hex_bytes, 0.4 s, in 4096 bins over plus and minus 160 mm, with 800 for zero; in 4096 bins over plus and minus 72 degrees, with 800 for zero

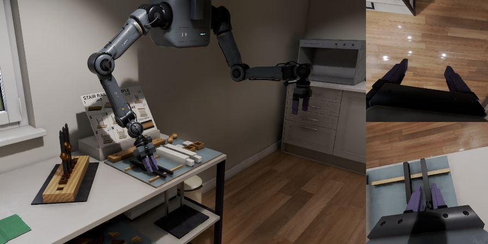R -143 660 1353, 42 83 -37, -66 0 -75, 25. L 614 422 1568, 0 100 0, 74 0 67, 94. Camera 698, 0 30 95, 100 0 0

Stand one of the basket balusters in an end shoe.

7FD802805800800800FF3800800800800800800000
